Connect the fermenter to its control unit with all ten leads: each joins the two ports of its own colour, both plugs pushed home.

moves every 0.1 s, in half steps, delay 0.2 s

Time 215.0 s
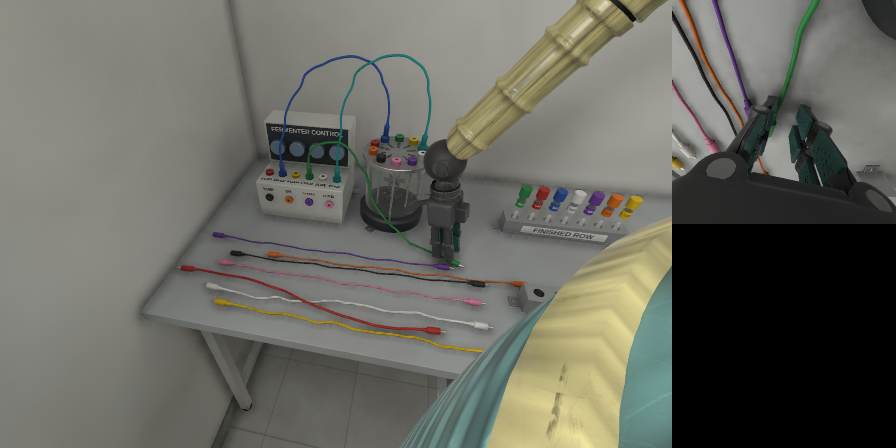C541 R566644395519597486558500582027e616488374

hold
hold
hold
hold
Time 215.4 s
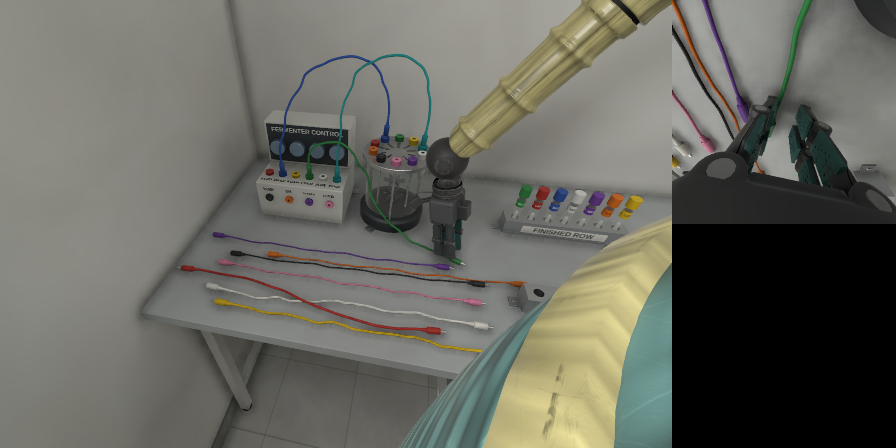C541 R567644396518597486558501582027e617489374

R498500500
hold
R496484499504498499500
R494460501509494498500
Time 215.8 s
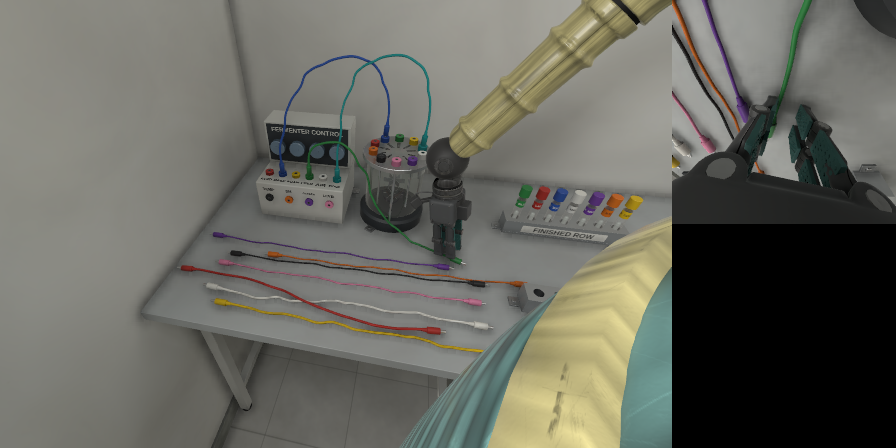C541 R567644396518597486558501582027e617489374

R486456499515488495500
R480470497522482493500e433446478
R471482500523476489500e410452481
R467484499519472488500e401460483
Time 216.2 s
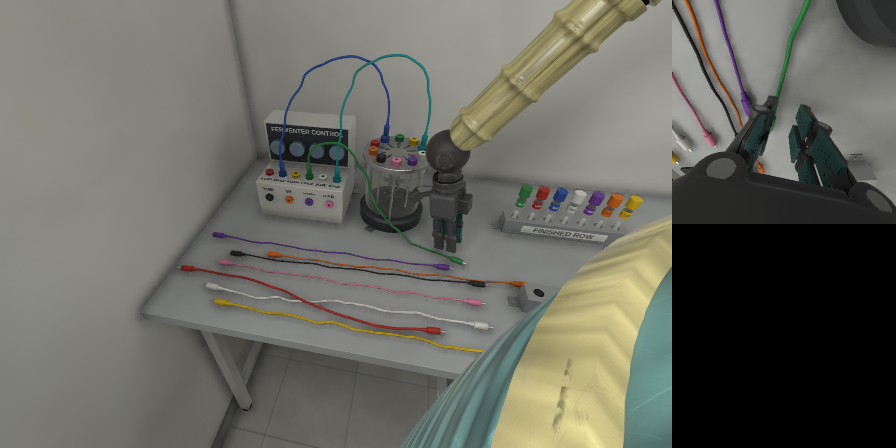C541 R566638396520598493554494584027e613481370

R470484497506474483500e416478491
R470484497491478475500e437504504
R472488498482484473500
R471488500480488473500
